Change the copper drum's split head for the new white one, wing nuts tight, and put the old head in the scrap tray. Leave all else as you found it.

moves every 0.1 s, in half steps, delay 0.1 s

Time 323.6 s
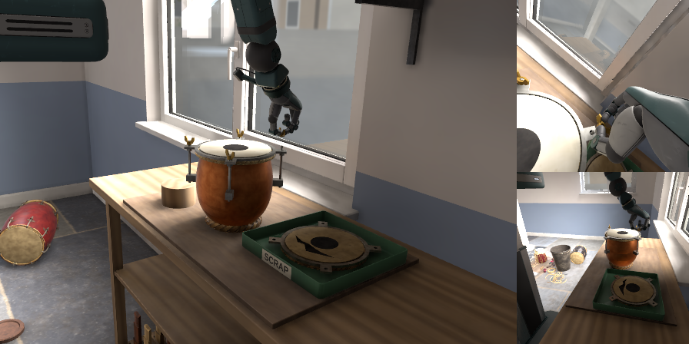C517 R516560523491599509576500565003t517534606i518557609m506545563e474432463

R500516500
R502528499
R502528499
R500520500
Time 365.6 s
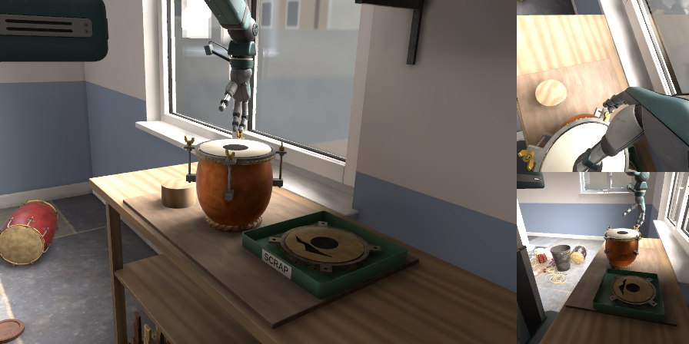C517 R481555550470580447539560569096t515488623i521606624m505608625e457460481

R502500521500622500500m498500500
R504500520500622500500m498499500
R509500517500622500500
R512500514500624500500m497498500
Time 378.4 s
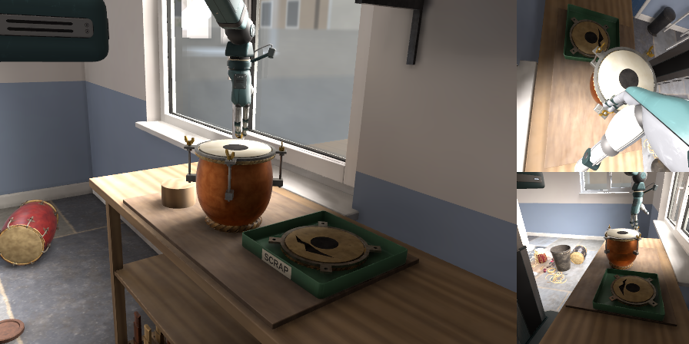C517 R492555561508580560489560421096t515488623i521606624m504606625e456456481

hold
R493492504500452500500
R486486510500404500500
R483482514500382500500m499499501
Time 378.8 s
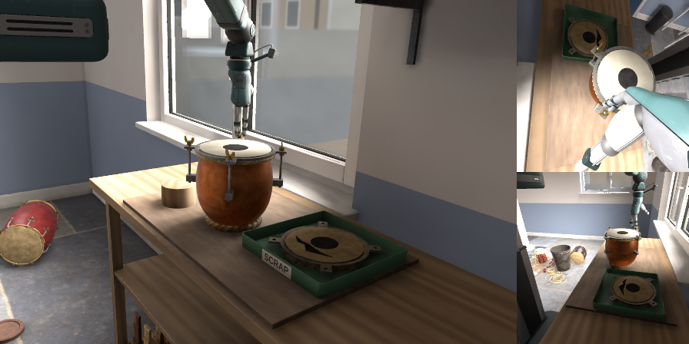C517 R491555562501580560498560420096t515488623i521606624m503606625e456455481

R481482513500380500500m501501500
R474486509500380500500
R468492503500380500500
R464496495500380500500m501501500
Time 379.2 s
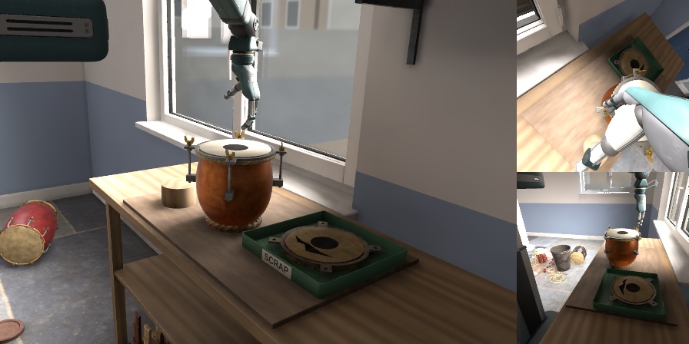C517 R484551563451580535565560454096t515488623i521606624m504606625e456457481

R462498486500380500500
R466498473500380500500
R474498463500380500500
R489498461500380500500
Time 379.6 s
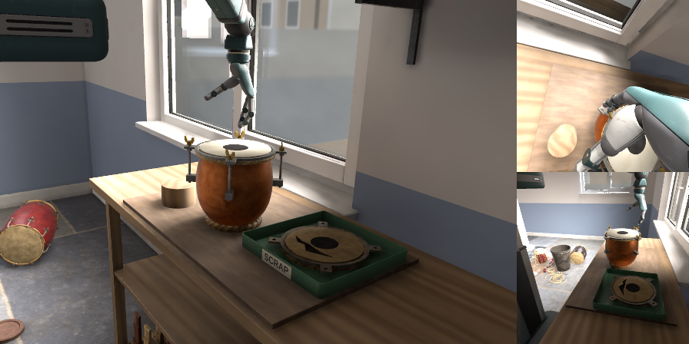C517 R477551559440580491579560511096t515488623i521606624m504606625e455456481

R505502464500380500500
R520512470500380500500
R522522475500396500500
R514522496500478500500
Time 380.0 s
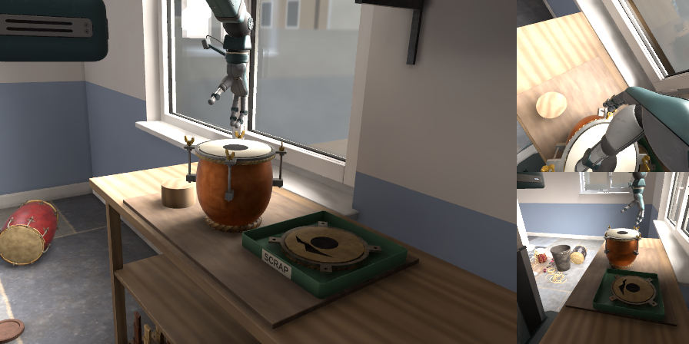C517 R479553549474580446535560572096t515488623i521606624m504606625e456455481

R501516517500566500500
R501510525500612500500
R505504525500622500500
R510500522500622500500
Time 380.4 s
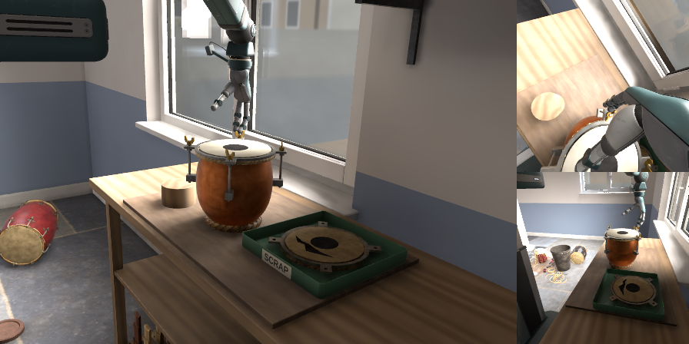C517 R479555552457580458557560556096t515488623i521606624m504606625e456459481

R513498519500622500500
R516498515500622500500m498500500
R519500514500622500500m497500500
R520500510500622500500
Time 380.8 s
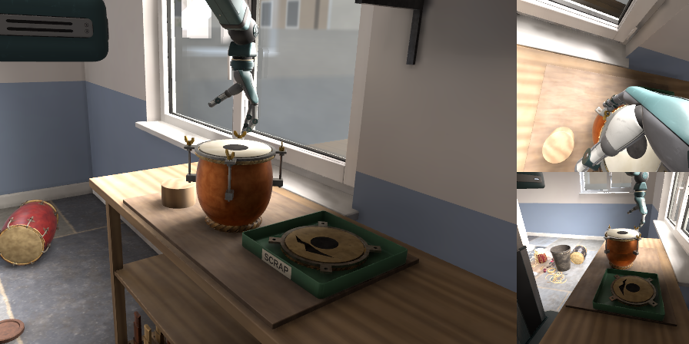C517 R481555559440580506579560492096t515488623i521606624m506606625e457457480

R521500506500624500500m496500499
R522500503500624500500
R520498498499610502500
R507492498498544501500m496501500
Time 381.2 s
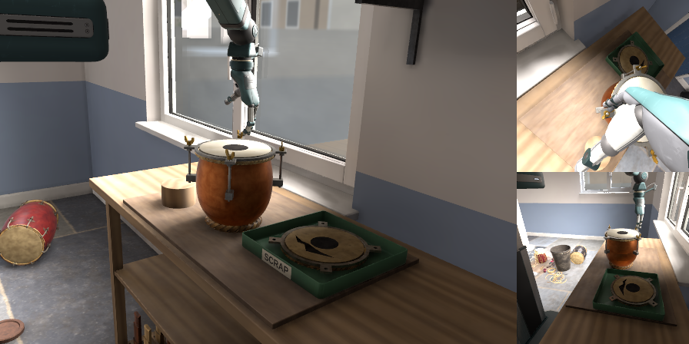C517 R488555563473579554537561430096t515488623i521606624m505606625e457456480

R492482500498476501500
R485472500498446499500
R487464500500448500500
R492474500500470500500
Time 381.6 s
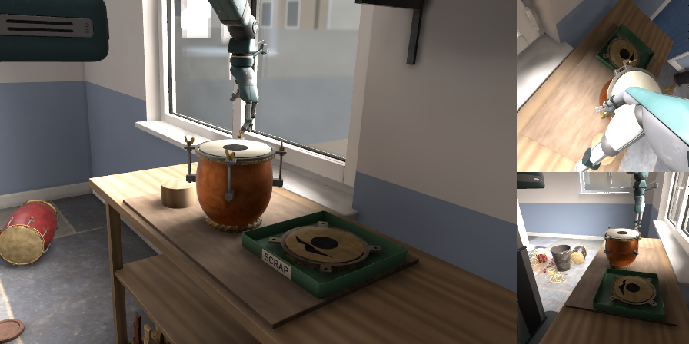C517 R487552563469580552542560432096t515488623i521606624m502608625e457454480

Rm502499500
R500500500500498500500m503499500
hold
hold
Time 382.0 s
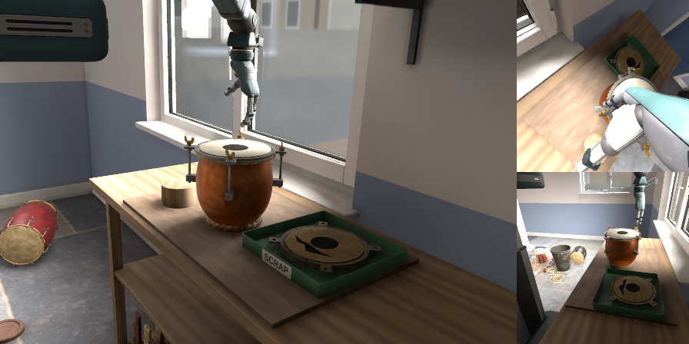C517 R486549562462580547550560438096t515488623i521606624m503607625e456451480

R474494482500456500500
R449490463500412500500
R440488450500394500500
R446490446498394499500
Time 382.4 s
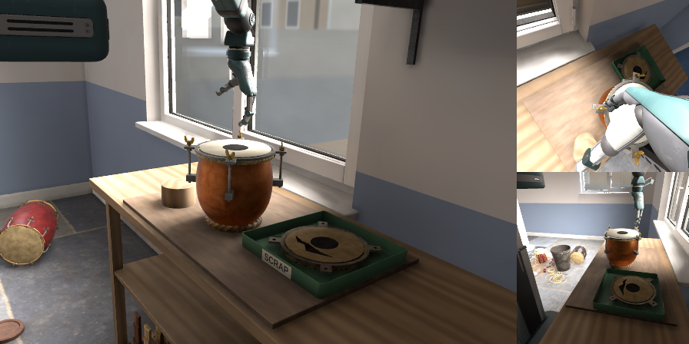C517 R480548558450580533567560457096t515488623i521606624m504606625e455445479

R453492444498392499500
R457494443498392499500
R464494441500392500500
R468494440500394500500
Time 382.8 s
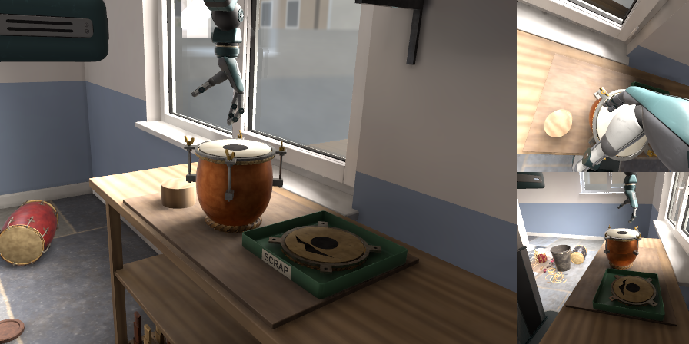C517 R470547545441580488578560516096t515488623i521606624m504606625e452434477

R476494442498394499500
R481496446498392499500
R488498450498392499500
R492500451498392499500
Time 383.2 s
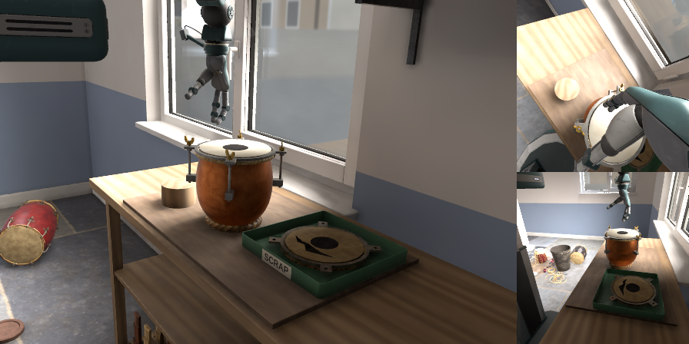C517 R465546532467580451545560567096t515488623i521606624m504606625e450427475

R494500458500392500500
R497502463498392499500
R498504472498392499500
R499506477498392499500
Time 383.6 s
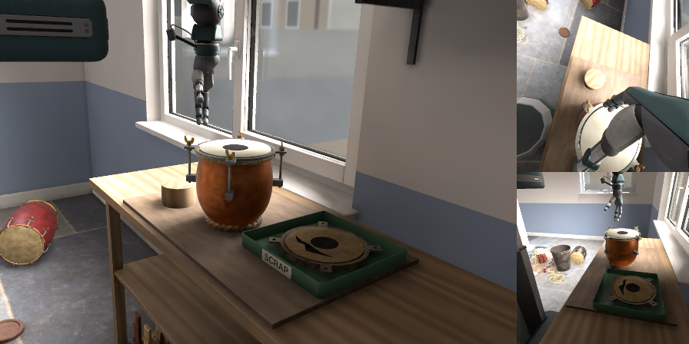C517 R465546522512580441484560579096t515488623i521606624m504606625e447422473

R496506484500392500500
R493504489500390500500
R489506495500390500500
R488508498498396499500
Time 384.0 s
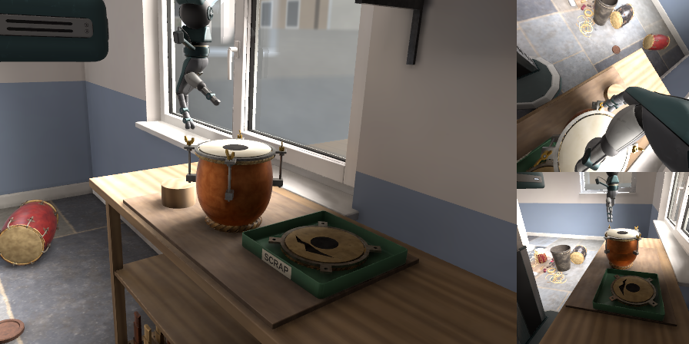C517 R466547520550580467433560544096t515488623i521606624m504606625e444420473

R492504500498434499500
hold
R502500501500496500500
hold
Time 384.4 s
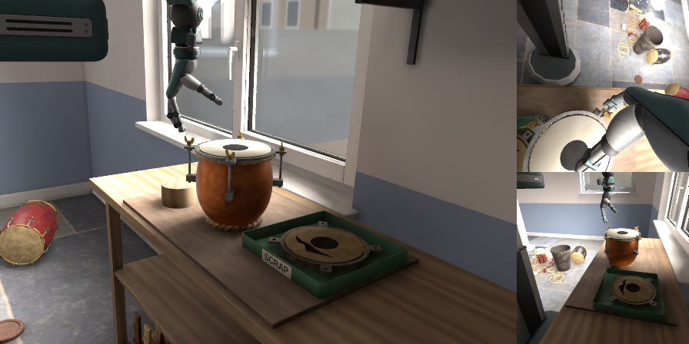C517 R464548520560580495420560507096t515488623i521606624m504606625e442419472

hold
R498516499500506500500
R498532499500508500500
R500532500500506500500
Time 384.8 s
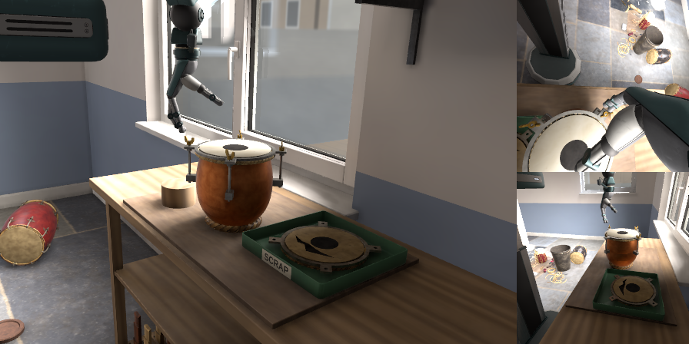C517 R464550520560580494421560508096t515488623i521606624m504606625e442421474

R499522498500510500500
R489512495500546500500
R480504492500588500500
R476500497500610500500
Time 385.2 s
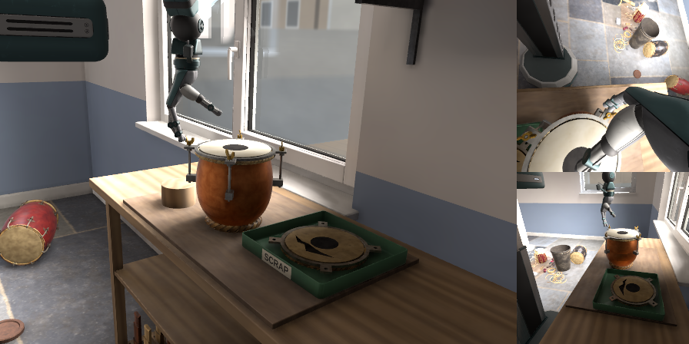C517 R463554519558580485423560520096t515488623i521606624m504606625e443424475

R477500501500614500500
R482500505500616500500
R485500508500616500500
R486500510502616501500
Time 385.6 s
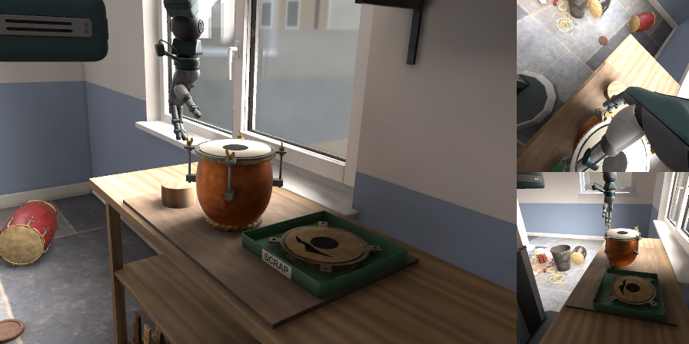C517 R457554518523580444469561573096t515488623i521606624m506606625e443425476

R484500510502614499500m498500500
R486500512500616500500m497501501
R487500515500616500500
R493500517500616500500
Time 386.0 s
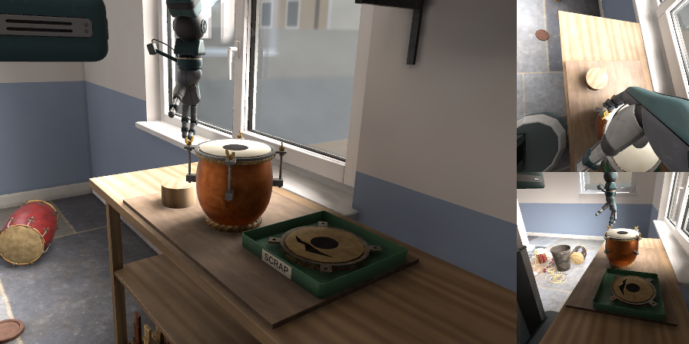C517 R451554521475580445533561572096t515488623i521606624m506607625e444425475

R495500517500616500500m497500500
R499502516500616500500
R503502518500616500500m496500499
R507500517500616500500
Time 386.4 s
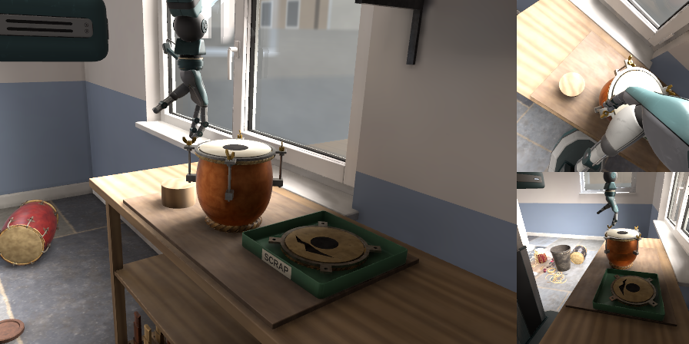C517 R449554526445580476573560532096t515488623i521606624m505607626e444424475

R510500514500616500500m497500500
R514500510500616500500
R516500509499616502500m498499500
R517500505498616501500
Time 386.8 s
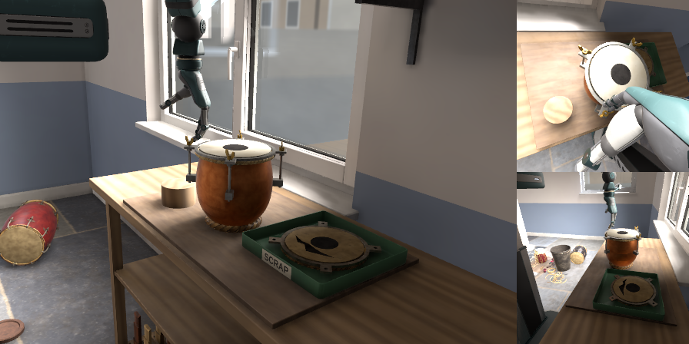C517 R452554532448580531569560460096t515488623i521606624m504607625e443423475

R518502501498616501500
R520502498500616500500
R517500493500608500500
R510500495498570499500
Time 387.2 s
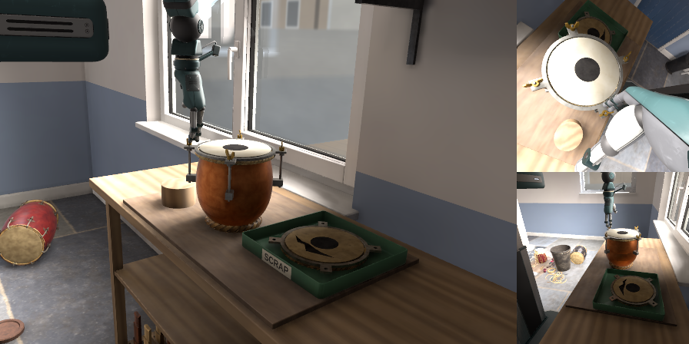C517 R457555534482580558524561424096t515488623i521606624m504607625e443423475

R502500499498528499500m499499500
hold
R498500499500500500500
R496498499500492500500m499499501
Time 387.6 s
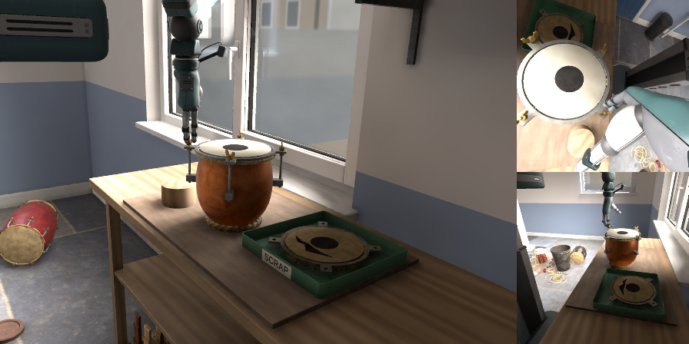C517 R460555534500580560499560420096t515488623i521606624m504607625e442424475

R485492502500450500500
R472486502500406500500m499499501
R466482496500384500500
R466482489500380500500m500498500
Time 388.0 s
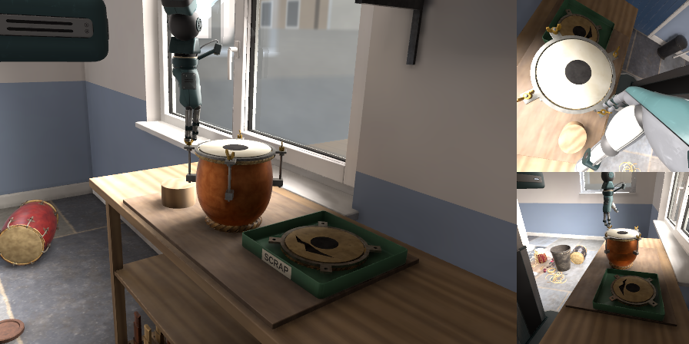C517 R455553533474580554534560428096t515488623i521606624m503607626e442421474

R472486483500378500500m501500500
R476492476500378500500
R482496469500378500500
R487498467500378500500
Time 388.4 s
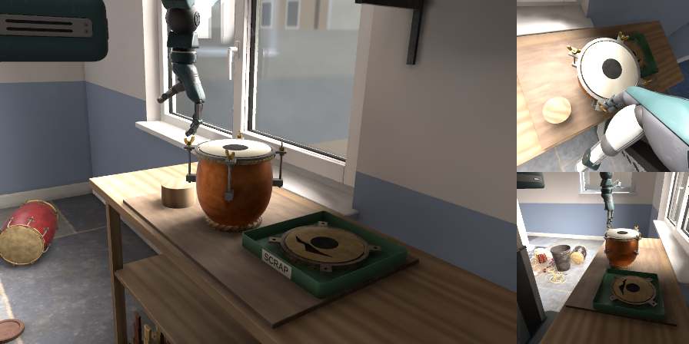C517 R448550529444580521575560472096t515488623i521606624m504606626e441419473

R497498463500378500500
R505498464500378500500
R513500464500378500500
R520500469500378500500
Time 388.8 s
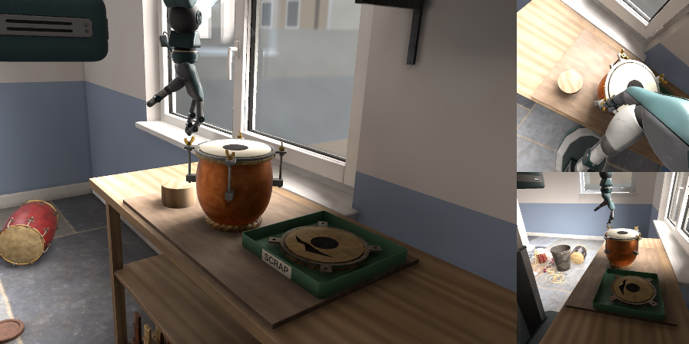C517 R447550520448580470569560541096t515488623i521606624m504606626e442418472

R527500473500376500500
R532500478500378500500
R534500485498378499500
R538500493498378499500
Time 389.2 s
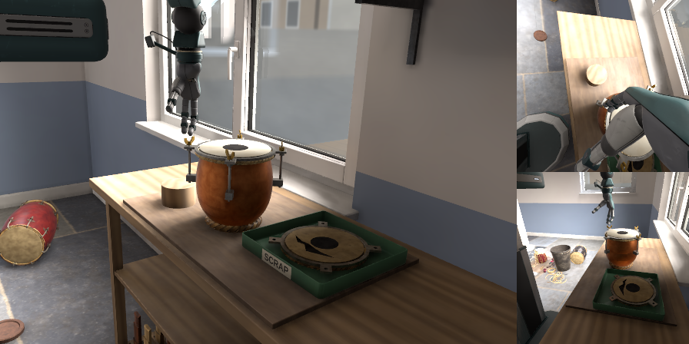C517 R454550513491580441512560579096t515488623i521606624m504606626e444418472

R539500502500378500500
R539500510500378500500
R534500519500378500500
R530500524500378500500
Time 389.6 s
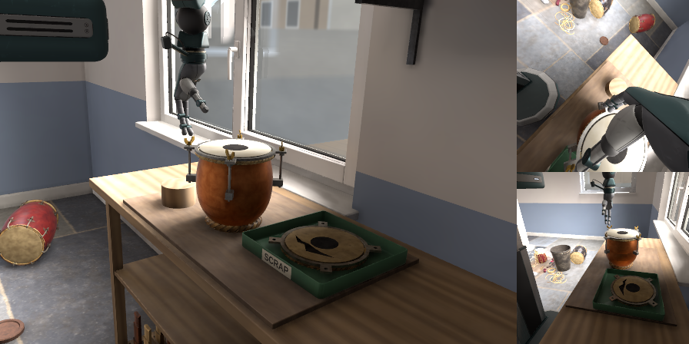C517 R465550514545580460440560553096t515488623i521606624m504606626e445420472

R522500530500378500500
R517500532500378500500
R508500536500378500500
R501500538500378500500
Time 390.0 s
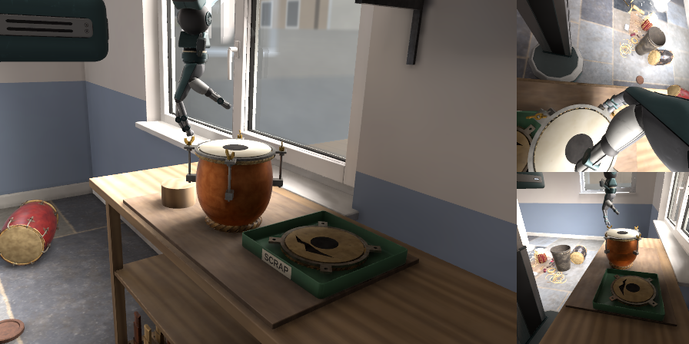C517 R470550521560580503420560496096t515488623i521606624m504606626e445421473

R491510535500380500500
R487520527500396500500
R489522503500476500500
R493518477500566500500
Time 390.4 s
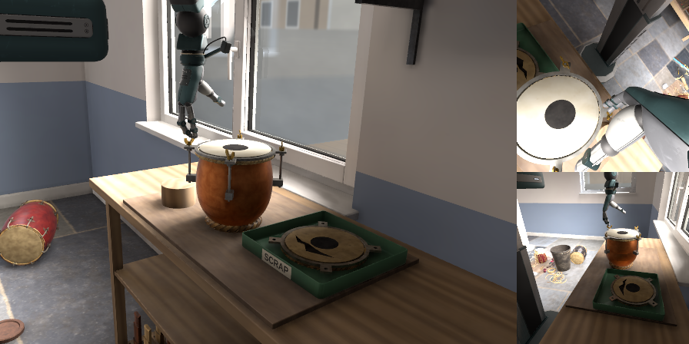C517 R468552530538580547450560438096t515488623i521606624m504606626e444423474

R489508467500612500500
R482502469500622500500m500501499
R477500478500622500500
R475500486500622500500m499503499
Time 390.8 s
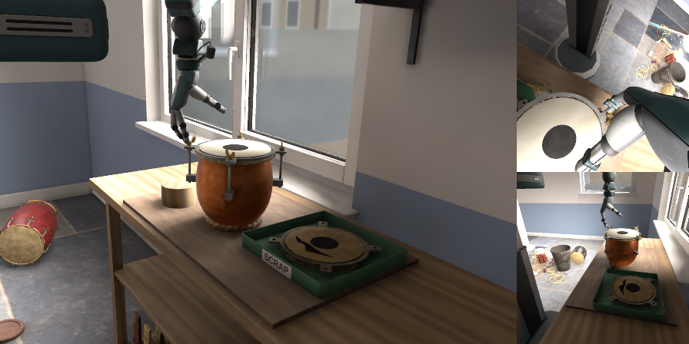C517 R466555522559580508421560488096t515488623i521606624m505604626e443424475

R476500490500622500500
R475500492500622500500m498504499
R476500497500622500500
R477500501501622498500
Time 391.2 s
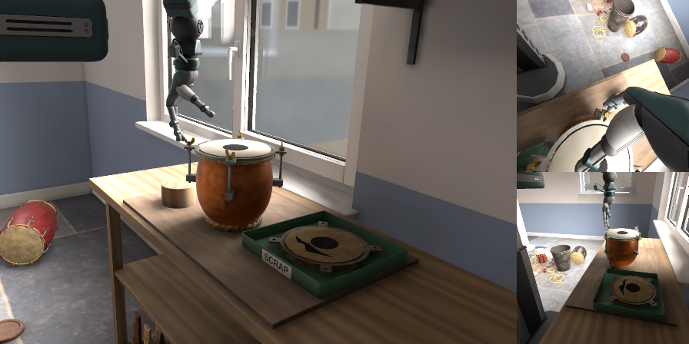C517 R460554518545580459441560553096t515488623i521606624m505606625e442425476

R477500506502622499500
R478500510502624499500m498502500
R483500514500624500500m497502500
R486500517500622500500
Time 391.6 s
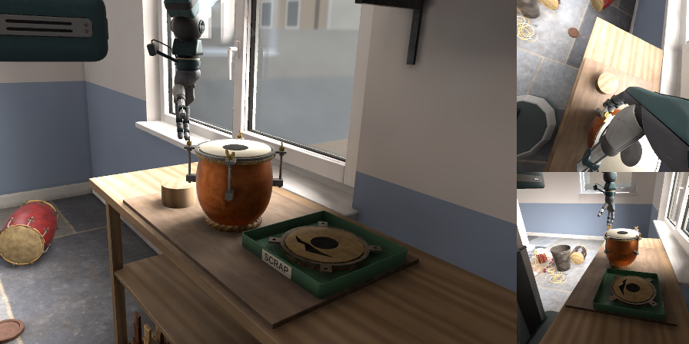C517 R453554519497580440504560580096t515488623i521606624m505607625e443425476

R490502520500622500500
R494502521500624500500
R500500521500624500500m498500500
R504500520500622500500
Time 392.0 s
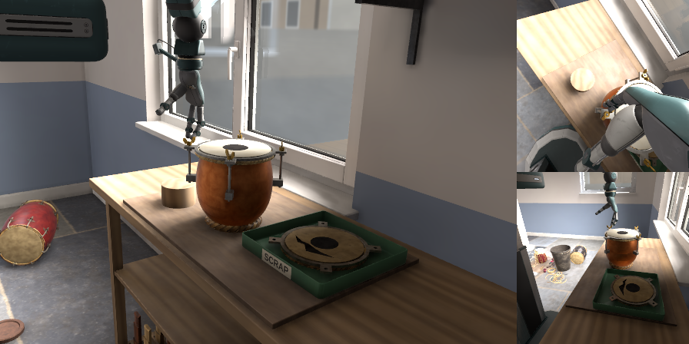C517 R449555525451580464564560547096t515488623i521606624m504608625e444424475

R507502517500622500500
R510502516500624500500m498500500
R515500513500624500500m498499500
R518500510500622500500
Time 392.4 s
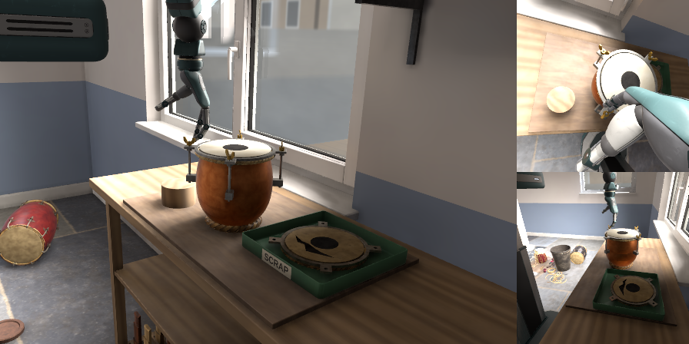C517 R451555531442580516577560480096t515488623i521606624m504607625e443424475

R520500504498622501500
R518500501498622501500
R518500497500622500500
R517500493500614500500
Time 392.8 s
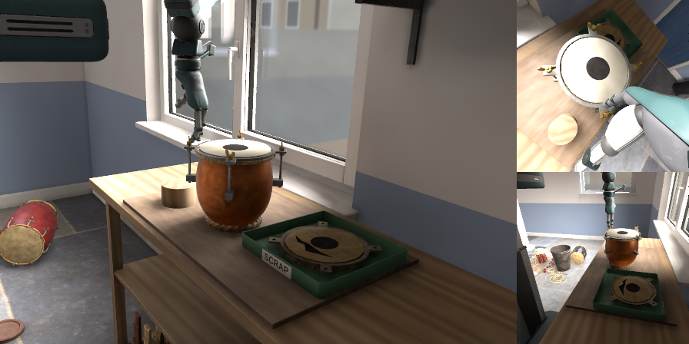C517 R456555534469580552541560432096t515488623i521606624m504607625e443423475

R510500495498574499500
hold
Rm498499500
R498500499500500500500
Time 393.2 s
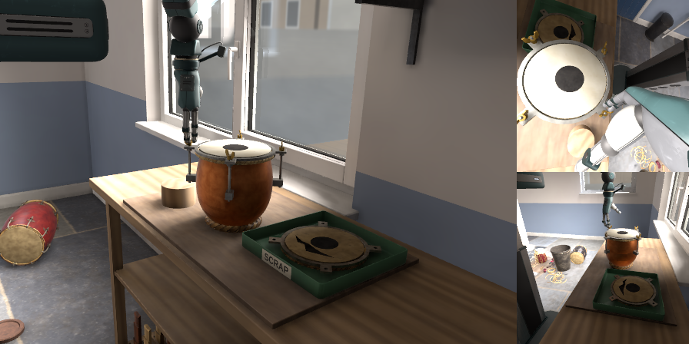C517 R460555534500580560499560420096t515488623i521606624m504607625e442424475

R496500499500492500500
R483494501500450500500m498499501
R470486503500406500500
R465482498500384500500m499498501
